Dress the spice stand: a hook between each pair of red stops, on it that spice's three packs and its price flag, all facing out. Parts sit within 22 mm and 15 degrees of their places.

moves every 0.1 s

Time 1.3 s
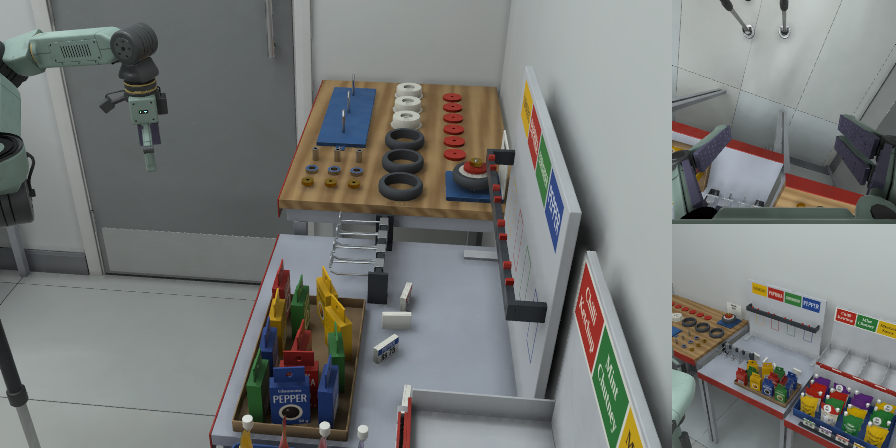C532 R403671597500600500478500598120e320631625

hold
R500497500
R500491500e500491500
R500484500e500483500
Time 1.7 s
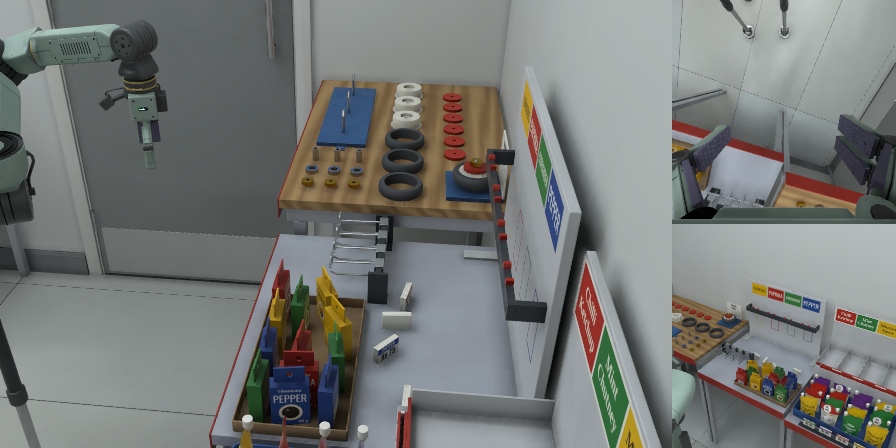C532 R403669597500600500478500598120e320630625

R500482500e500480500
R500488500e500487500
R500495500
hold
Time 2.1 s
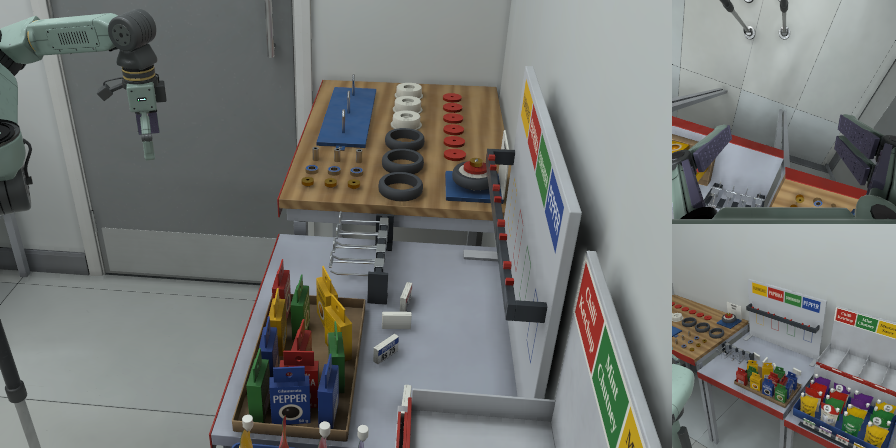C532 R403665597500600500478500598120e320624625

hold
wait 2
Re503506504
Re507514508
hold
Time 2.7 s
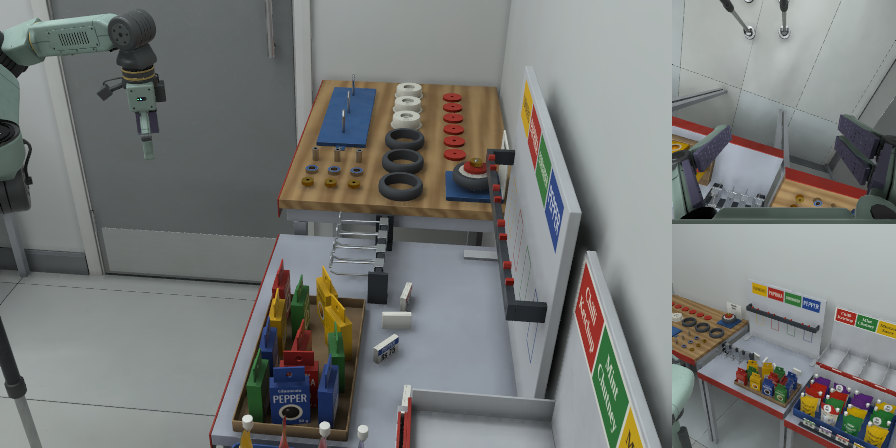C532 R403664596500600500478500598120e321627627

hold
hold
hold
B506502495
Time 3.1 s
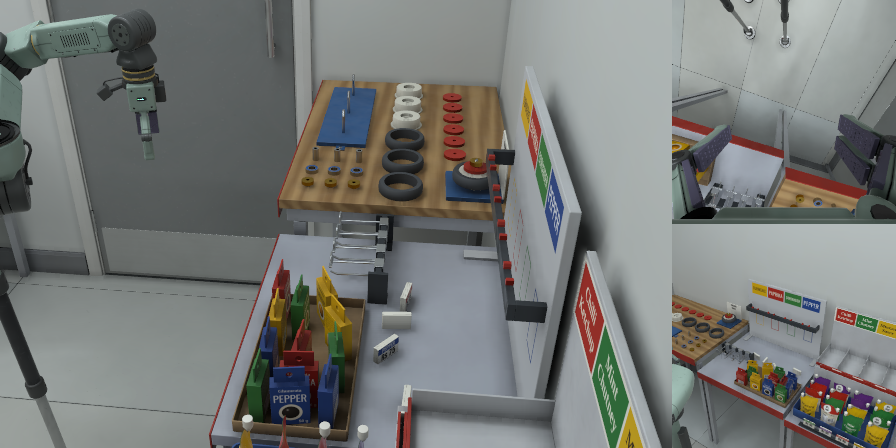C532 R403664596500600500478500598120e321628627

B517506485
B531510474
B544514464
B553517456
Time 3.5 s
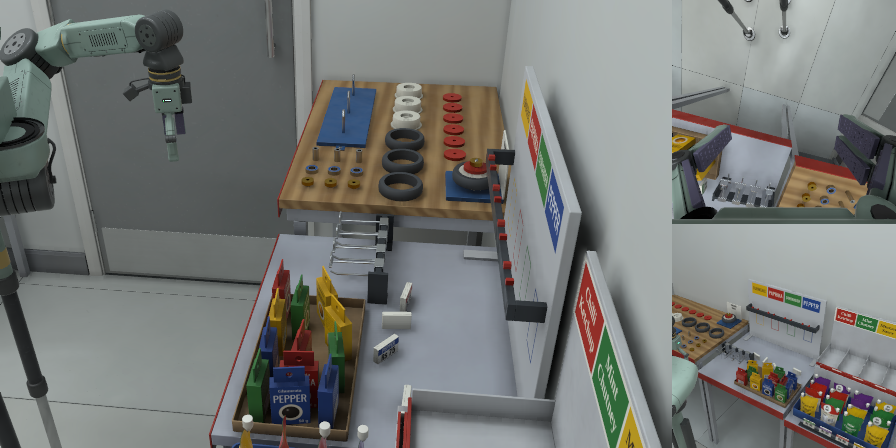C532 R420664594500600500486500599120e337628631

B559519450
B563519447
B563519447
B561519449
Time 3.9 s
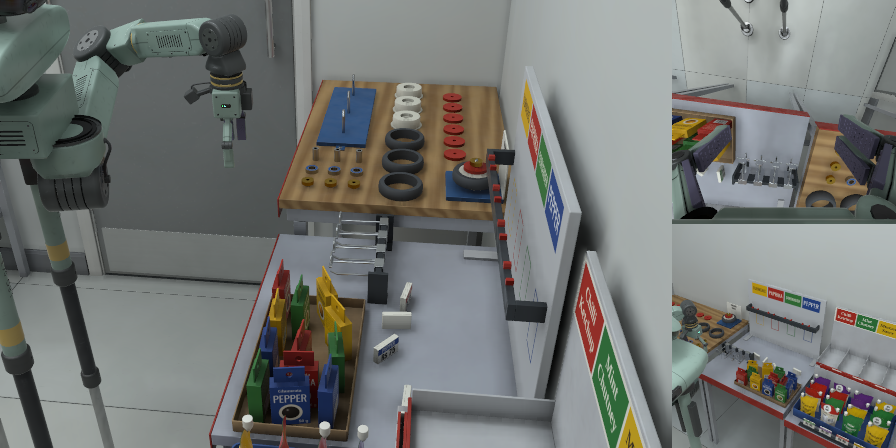C532 R451664586500600500501500600120e374628635

B557518452
B549515459
B539512467
B527508477
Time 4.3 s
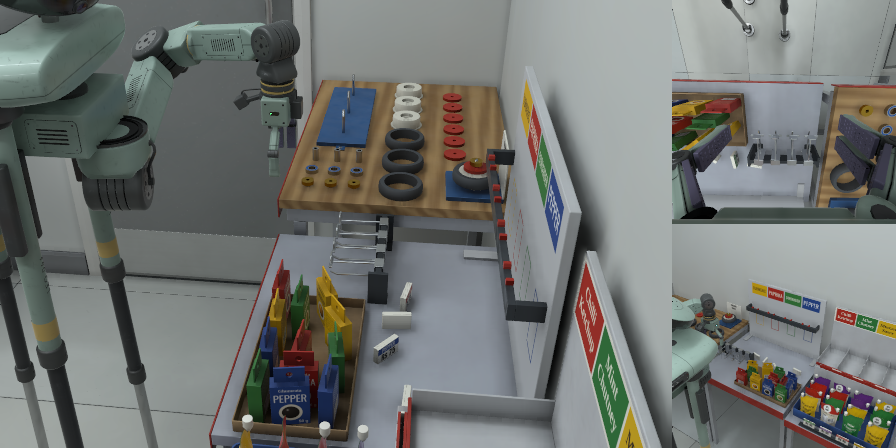C532 R474665577500600500512500599120e405628634

B514505487
hold
hold
hold
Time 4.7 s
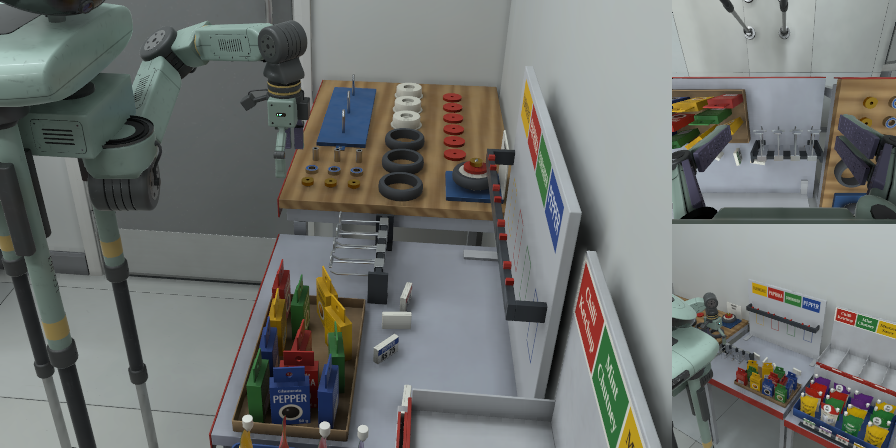C532 R476664576500600500514500599120e411628633

hold
hold
hold
R500500500500498500460
R504503498500490501460
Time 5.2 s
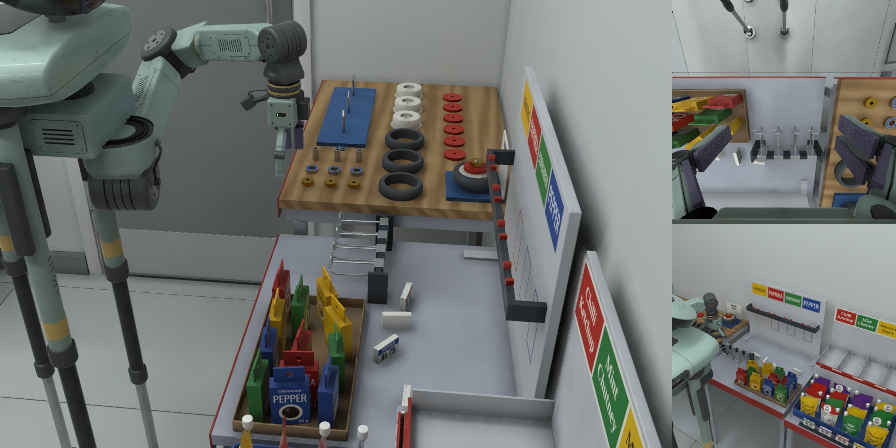C532 R476664576500600500513500599120e410628633

R508507495500481501460
R511510492500471502460e509488494
R514512491500464502460e515494495
R515512490499461502460e518499497
